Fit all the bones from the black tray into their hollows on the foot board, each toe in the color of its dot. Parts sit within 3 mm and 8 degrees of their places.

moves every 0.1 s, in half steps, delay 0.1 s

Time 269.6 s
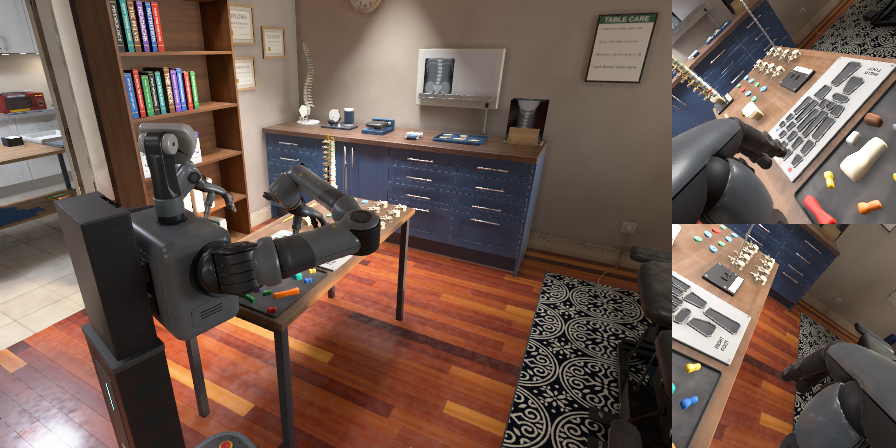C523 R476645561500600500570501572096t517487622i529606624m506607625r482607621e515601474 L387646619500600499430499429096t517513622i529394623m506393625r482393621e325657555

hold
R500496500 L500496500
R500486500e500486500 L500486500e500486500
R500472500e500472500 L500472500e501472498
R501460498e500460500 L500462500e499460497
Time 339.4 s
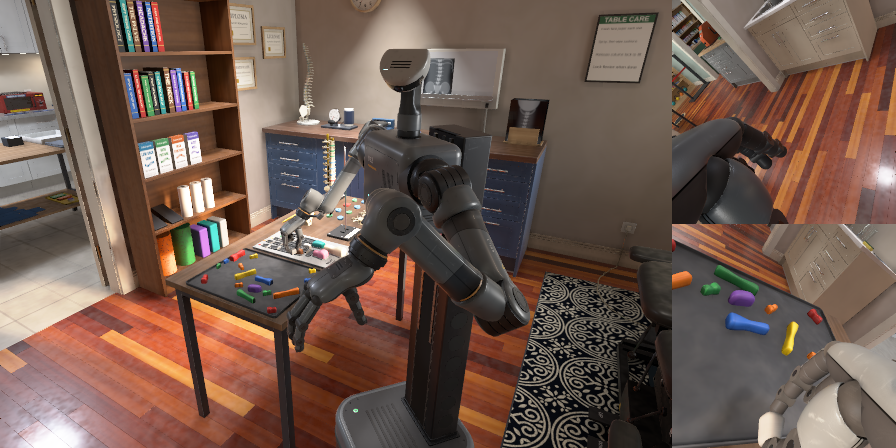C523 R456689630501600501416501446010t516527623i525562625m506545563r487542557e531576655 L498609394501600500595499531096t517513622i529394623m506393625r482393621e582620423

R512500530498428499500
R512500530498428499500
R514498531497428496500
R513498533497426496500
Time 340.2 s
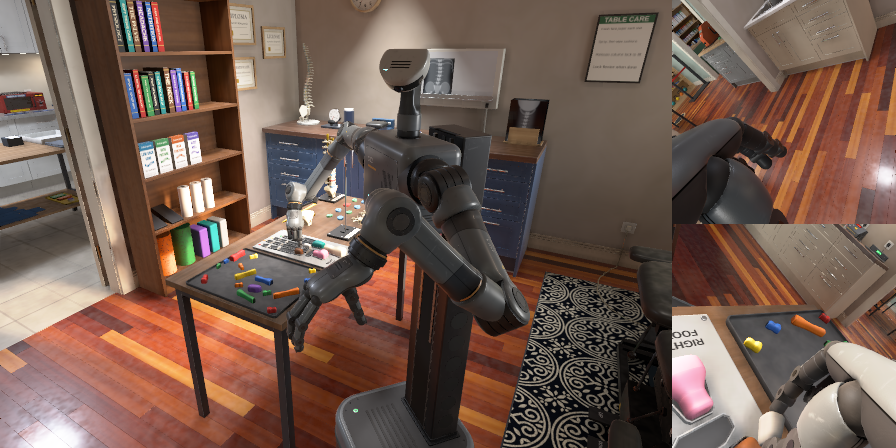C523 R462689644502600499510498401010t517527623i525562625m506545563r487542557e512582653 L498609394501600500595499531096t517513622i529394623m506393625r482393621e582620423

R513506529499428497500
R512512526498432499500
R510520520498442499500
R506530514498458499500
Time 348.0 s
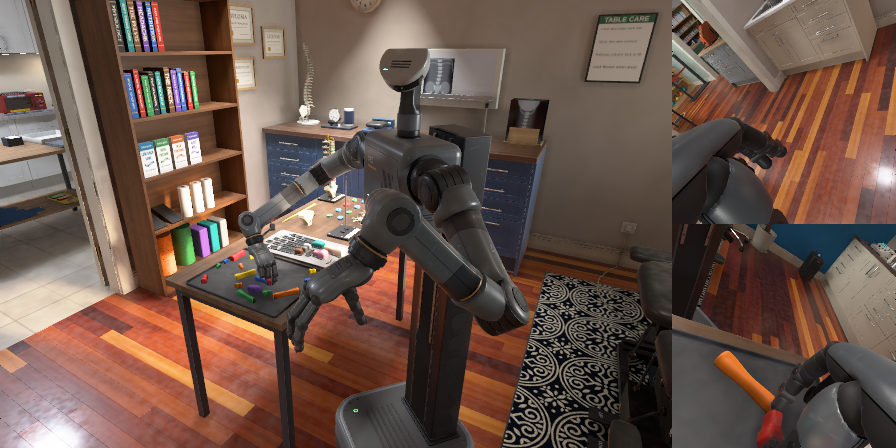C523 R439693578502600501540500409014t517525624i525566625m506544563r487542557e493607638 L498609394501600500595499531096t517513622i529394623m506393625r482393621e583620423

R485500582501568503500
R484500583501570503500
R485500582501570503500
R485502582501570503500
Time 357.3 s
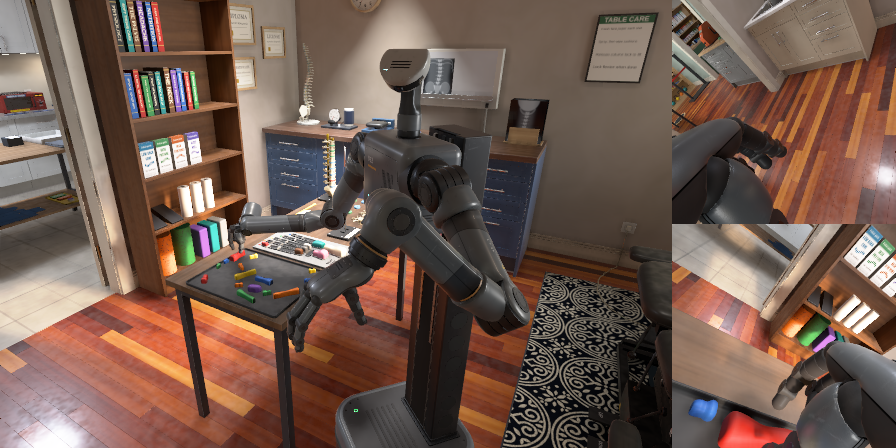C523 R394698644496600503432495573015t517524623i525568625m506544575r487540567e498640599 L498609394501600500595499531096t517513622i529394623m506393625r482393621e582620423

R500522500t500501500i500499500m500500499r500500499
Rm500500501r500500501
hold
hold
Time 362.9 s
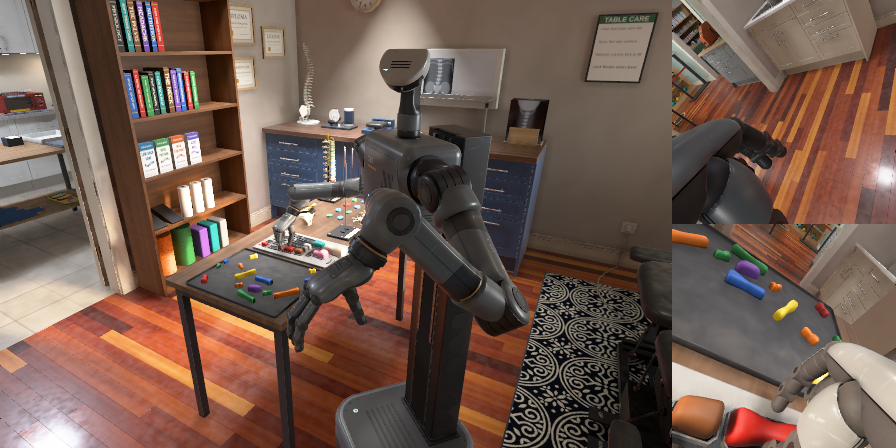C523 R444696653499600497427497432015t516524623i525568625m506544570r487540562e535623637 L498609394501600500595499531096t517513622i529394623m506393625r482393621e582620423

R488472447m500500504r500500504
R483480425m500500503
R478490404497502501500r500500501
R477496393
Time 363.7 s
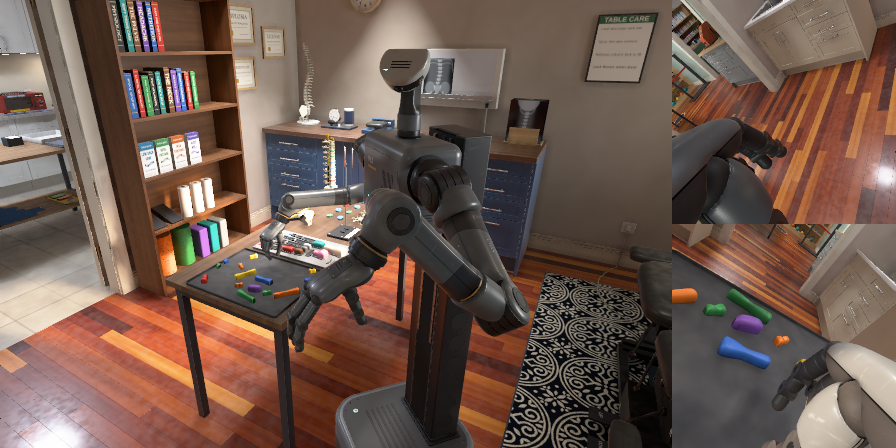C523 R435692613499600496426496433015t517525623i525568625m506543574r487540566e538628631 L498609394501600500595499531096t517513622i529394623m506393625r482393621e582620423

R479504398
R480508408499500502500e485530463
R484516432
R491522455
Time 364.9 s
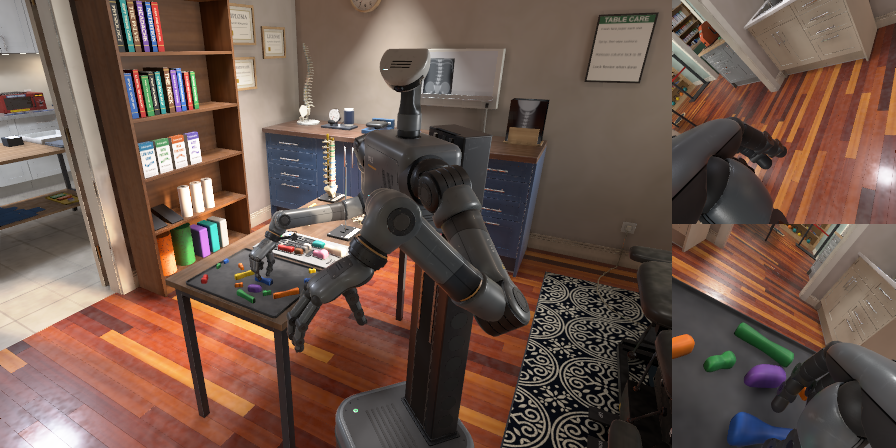C523 R430700592498600494425495434010t517528623i525565625m506543574r487540566e533636622 L498609394501600500595499531096t517513622i529394623m506393625r482393621e583620423

Rt500503500i499495500
R500504500t500503500i500495500
Rt500503500i500495500
Rt500503500i500495500
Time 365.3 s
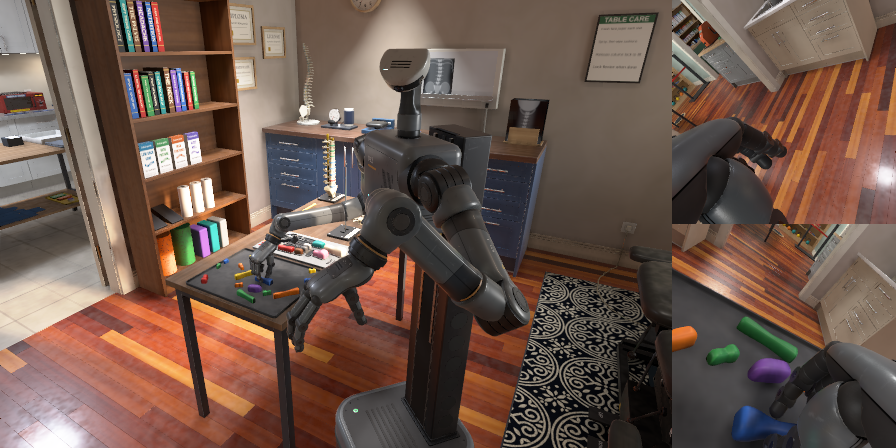C523 R430702592498600494425494434004t517531623i525560625m506543574r487540566e533636621 L498609394501600500595499531096t517513622i529394623m506393625r482393621e583620423

Rt500503500i500495500
Rt501500500i500498499
Rt501505499i500494498m500500499r500500499
Rt501510497i499490496m500500497r500500497
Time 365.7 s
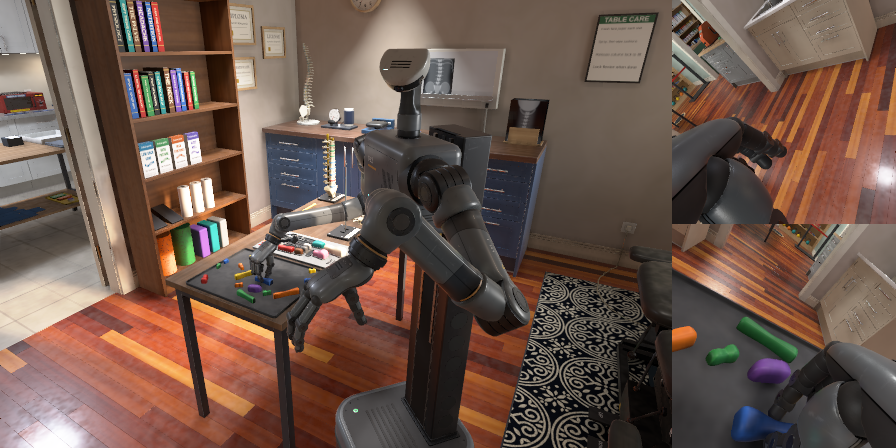C523 R430702592497600494425494434003t517531624i524557625m506544574r487540566e533636621 L498609394501600500595499531096t517513622i529394623m506393625r482393621e583620423

R502492501t501513496i499488495
R503482504m500500497r500500497
R505468512t502513496i499488495m500500497r500500497
R511460523500502500500m500500497
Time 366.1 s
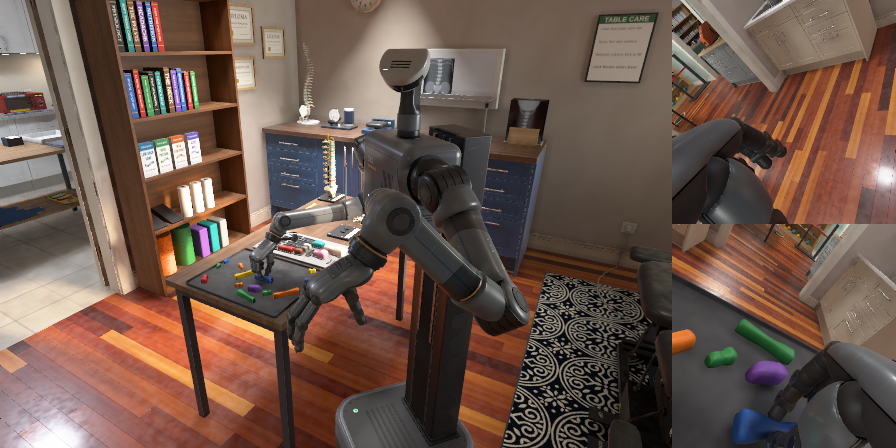C523 R431698593497600494425494434000t515533623i524556624m506544570r487540562e535635623 L498609394501600500595499531096t517513622i529394623m506393625r482393621e583620423

R521460548m500500497r500500497
R531464573500504500500
R542474596500506500500t504512497m500500497r500501497
R549484609500506500500e546468525
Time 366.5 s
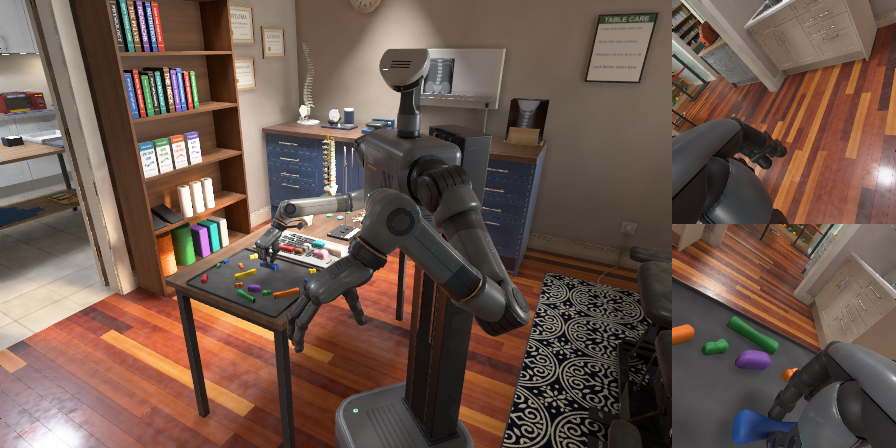C523 R437690608497600495423494436000t515533623i524556624m506544567r487540559e543629629 L498609394501600500595499531096t517513622i529394623m506393625r482393621e583620423

R551492614500506500500m500500497r500501498e541470520
R550498616499506497500e534472517
R550500616501506498500
R550500616500506500500m500501499r500501499
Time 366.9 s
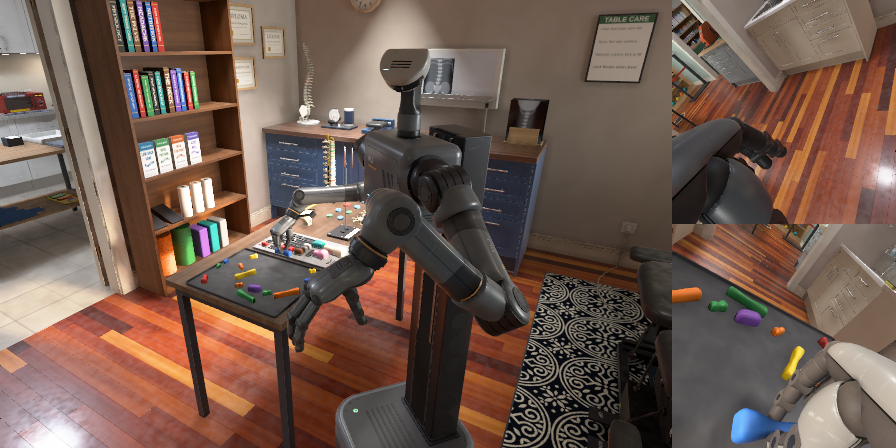C523 R448689633497600495420494440000t516533623i524556624m506544564r487541557e551623633 L498609394501600500595499531096t517513622i529394623m506393625r482393621e583620423

R550502616500506500500
R552500617500506500500
R550502616501506498500
R548504615501506498500
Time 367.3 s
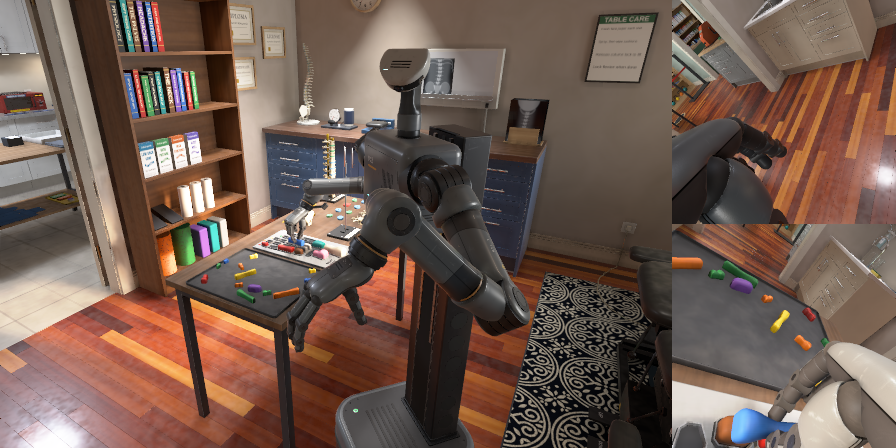C523 R459690658497600495418494443000t516533623i524556624m506545564r486542556e553619636 L498609394501600500595499531096t517513622i529394623m506393625r482393621e583620423

R546510605500506500500
R542518592500506500500
R530528566
R516530539501502498500
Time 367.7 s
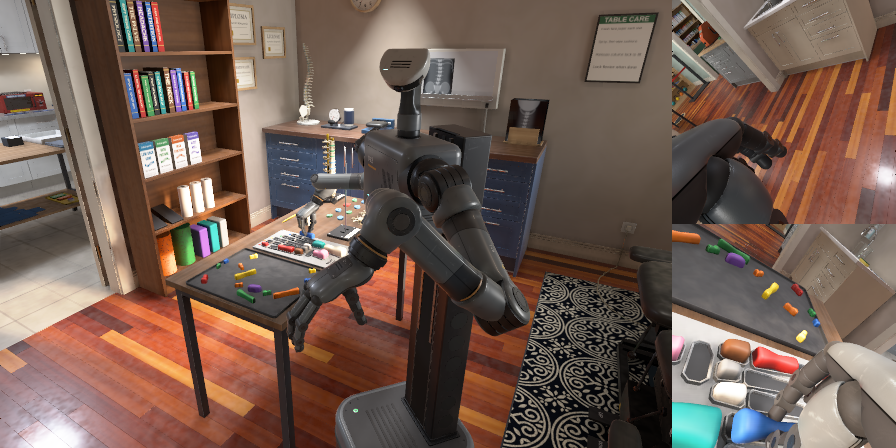C523 R468693678496600494416494446000t516533623i524556624m506545564r486542556e547618638 L498609394501600500595499531096t517513622i529394623m506393625r482393621e583620423

R507520517
hold
R500500500
Rt504513496i499489496r500501500
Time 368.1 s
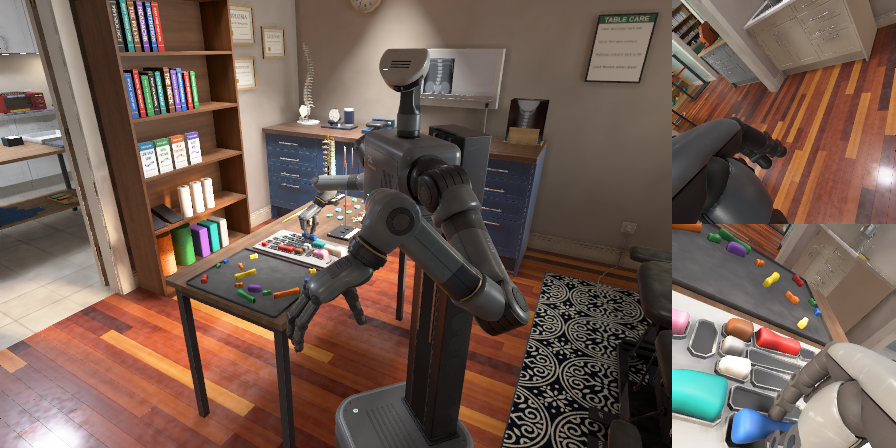C523 R469696680497600494416494447000t516533623i524556624m506545564r486542556e545619639 L498609394501600500595499531096t517513622i529394623m506393625r482393621e583620423

R500500500503502499500
R498502499504506495500
R498506499506508492500
R498508499
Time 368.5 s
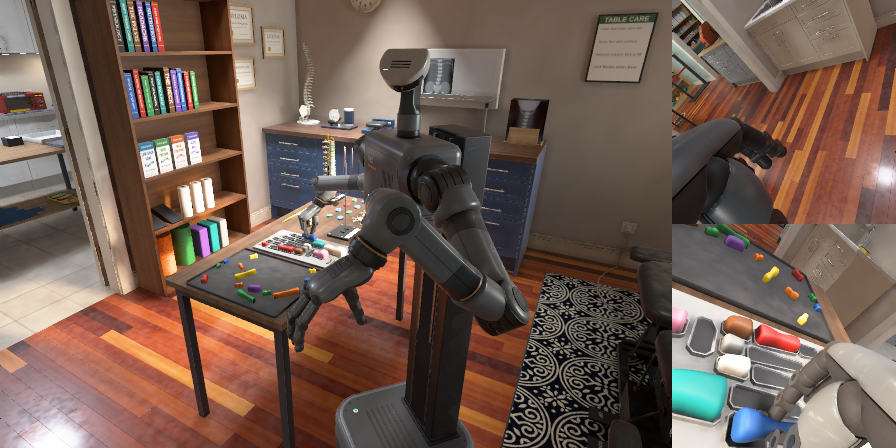C523 R469697680500600497414499450000t516534623i524556625m506545564r486543556e546618638 L498609394501600500595499531096t517513622i529394623m506393625r482393621e583620423

R499512497
R498514499
R500514500
R500508500
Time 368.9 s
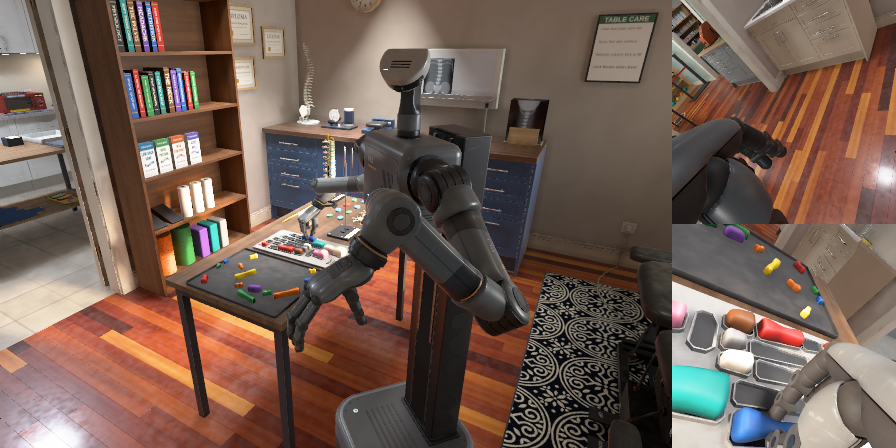C523 R468699680500600498413499450000t516534623i524556625m506545564r486543556e545619638 L498609394501600500595499531096t517513622i529394623m506393625r482393621e583620423

hold
R500502500
hold
Rt503509497i499491496
Rt501503499i500497499
Rt500499500i500501500
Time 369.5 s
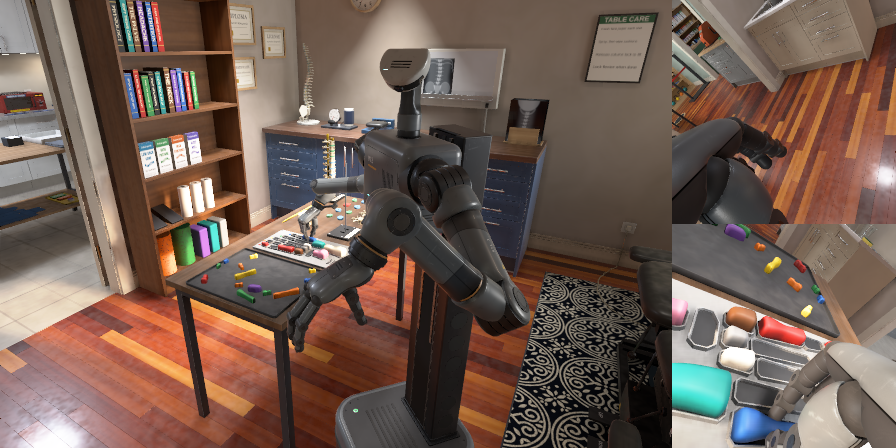C523 R469700680500600498413499450000t516533623i524556625m506545564r486543556e545619638 L498609394501600500595499531096t517513622i529394623m506393625r482393621e583620423

Rt500499500i500501500
Rt500498500i500502500
Rt500498500i500502500
R501498498t501494500i501508500m500500502r500499502
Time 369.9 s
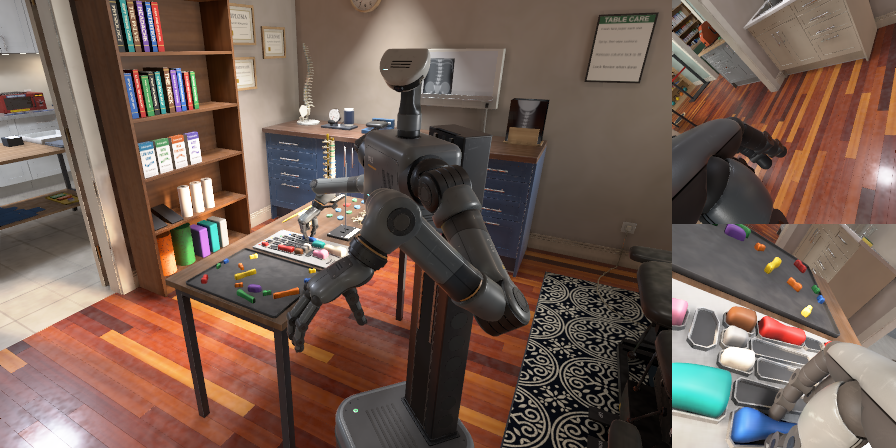C523 R469700680500600498413499450004t516531623i524558625m506545564r486543556e545619638 L498609394501600500595499531096t517513622i529394623m506393625r482393621e583620423

R501492498t501492500i501512500m500499506r500499505
R499484497t501494500i501509500m500500506r500499505
R498474486500496500500t500498500i500504500m500500506r500499505
R496468471500492500500m500500506r500499505
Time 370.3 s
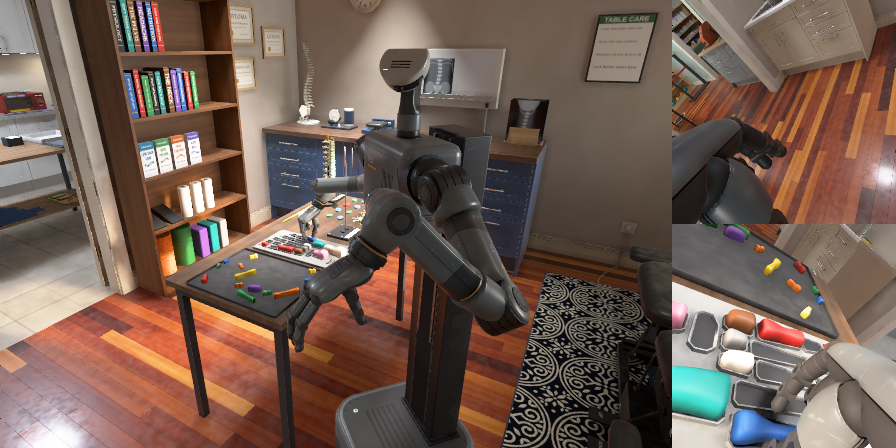C523 R468697679500600498414499450016t517524623i525569625m506544569r487542561e547618638 L498609394501600500595499531096t517513622i529394623m506393625r482393621e583620423

R494470448500486500500i500499500r500499504
R491476427497480501500r500499503
R489486405497474501500m500500501
R486494393498470499500e518498495
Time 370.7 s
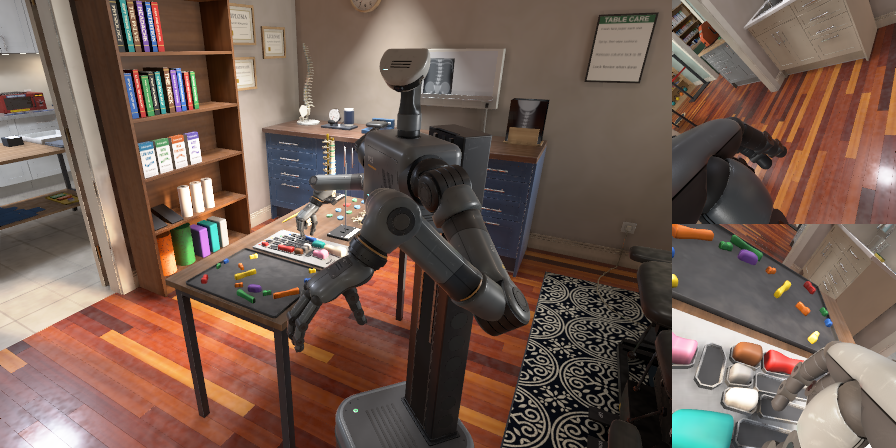C523 R467691666500600498420499440015t517525623i525568625m506544574r487540566e553618636 L498609394501600500595499531096t517513622i529394623m506393625r482393621e583620423

R486500388498468499500e513498497
R486500388497468501500
R486500388497470501500
R486500388497470501500
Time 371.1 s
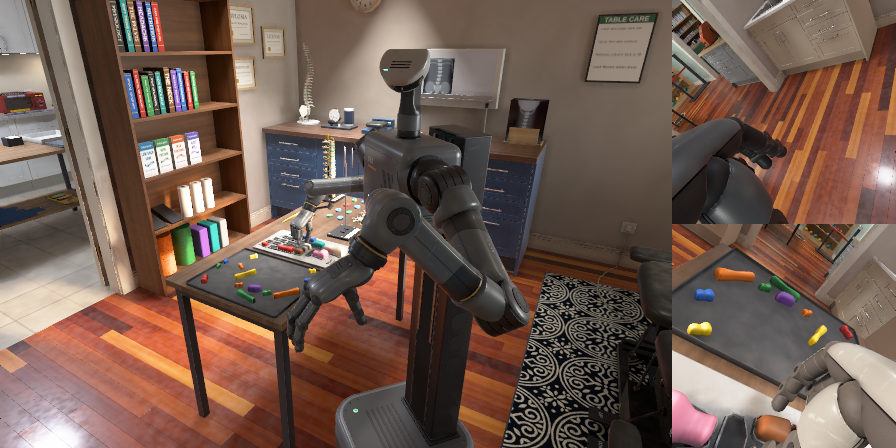C523 R464691642501600497437498423015t517525623i525568625m506544575r487540566e555618636 L498609394501600500595499531096t517513622i529394623m506393625r482393621e582620423

R484500387498470499500
R485500390498470499500
R485498390497468501500
R487500387497468501500
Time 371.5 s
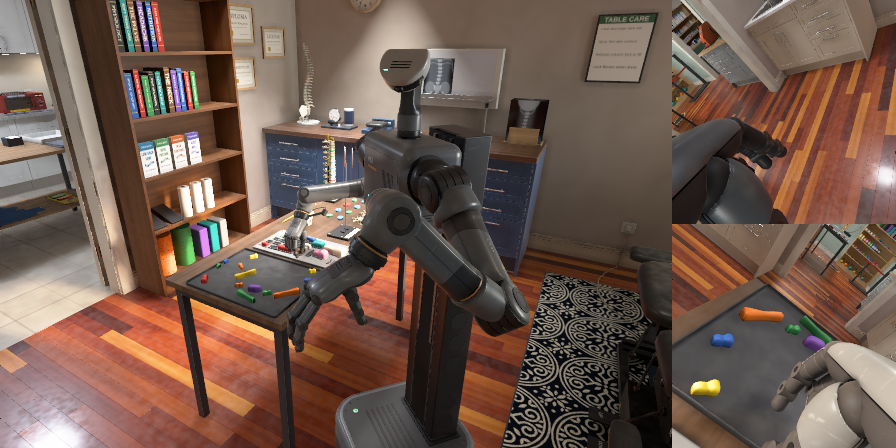C523 R461691617502600496456498410015t517525623i525568625m506544575r487540566e551620635 L498609394501600500595499531096t517513622i529394623m506393625r482393621e582620423

R486500388497470501500
R486500388497470501500
R485498390497470501500
R485500390497470501500
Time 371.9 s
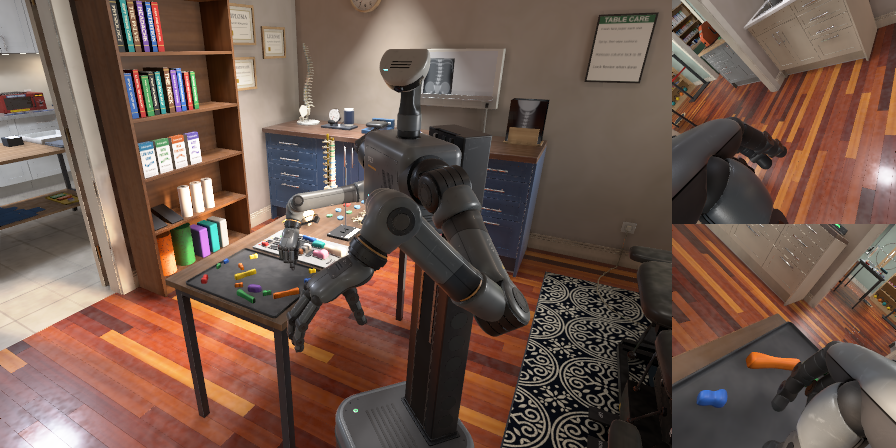C523 R458691593502600495478496402015t517525623i525568625m506544575r487540566e541625634 L498609394501600500595499531096t517513622i529394623m506393625r482393621e582620423

R486504397497472501500
R488510407497476501500
R493518432497482501500
R496524458499488502500
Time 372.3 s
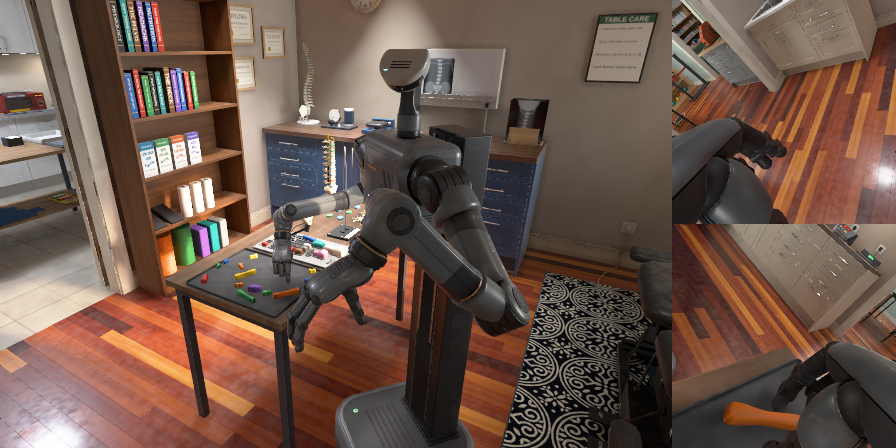C523 R455693572503600494498494400015t517525623i525568625m506544575r487540566e530630631 L498609394501600500595499531096t517513622i529394623m506393625r482393621e582620423

R498516481
hold
R499500502498500499500
hold
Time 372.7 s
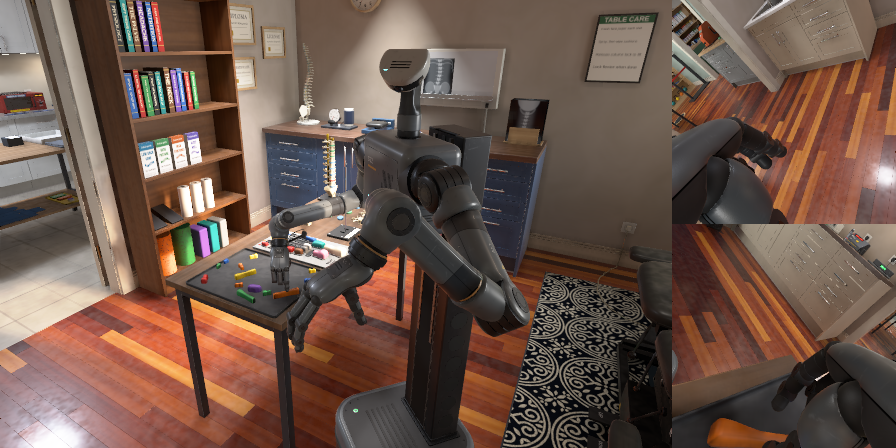C523 R455695568503600494502494400015t517525623i525568625m506544575r487540566e528631629 L498609394501600500595499531096t517513622i529394623m506393625r482393621e582620423

R500500500
R500502500t500502500i500498500
R502514501t500504500i499496500
R502526501
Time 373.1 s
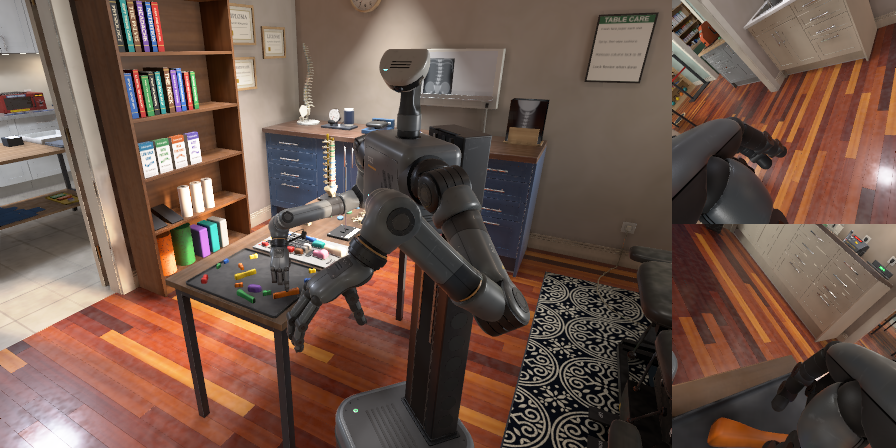C523 R455696568503600494502494400013t517526623i525567625m506544575r487540566e528631629 L498609394501600500595499531096t517513622i529394623m506393625r482393621e582620423

R500528500t500503500i499496500
R500522500t500503500i500496500
R500512500t500503500i500496500
Rt500503500i500496500
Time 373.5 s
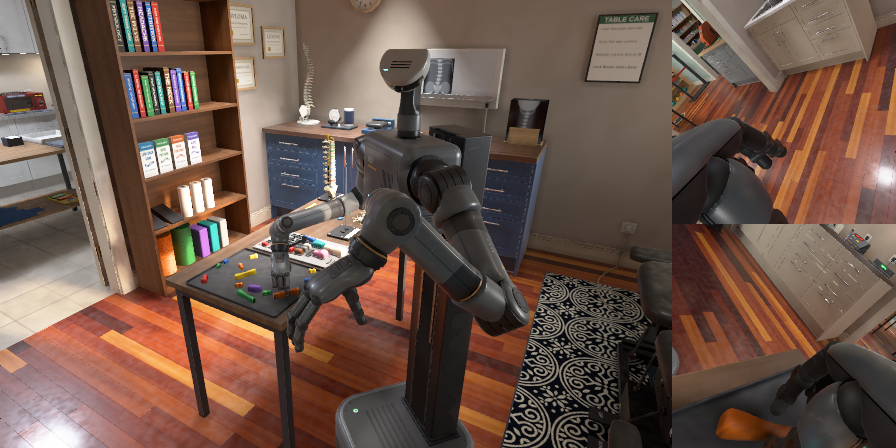C523 R455701568503600494502494400007t517530623i525562625m506544575r487540566e528632628 L498609394501600500595499531096t517513622i529394623m506393625r482393621e582620423

R500500500t500503500i500496500
Rt500503500i500495500
Rt500503500i500495500
Rt500499500i500499500
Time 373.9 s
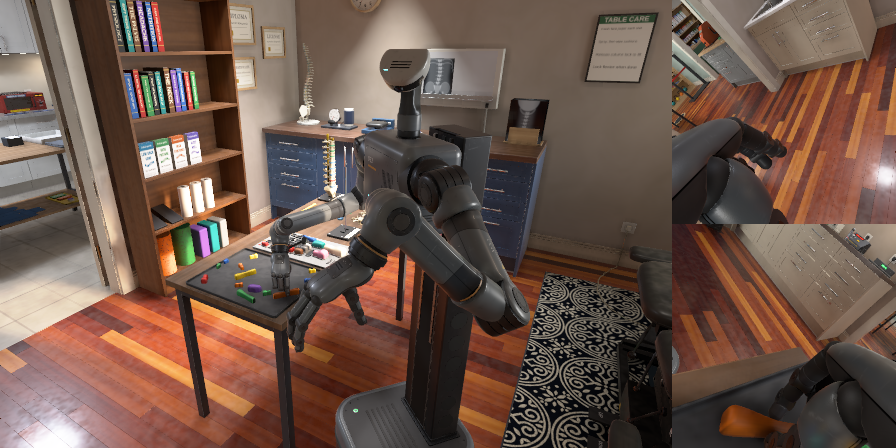C523 R455701568503600494502494400002t517532623i524557625m506544575r487540566e528632628 L498609394501600500595499531096t517513622i529394623m506393625r482393621e582620423

Rt501505499i500495498m500500499
Rt501510497i499491496m500500497r500500497
R499492502t502513496i499489495
R498482504m500500497r500500497
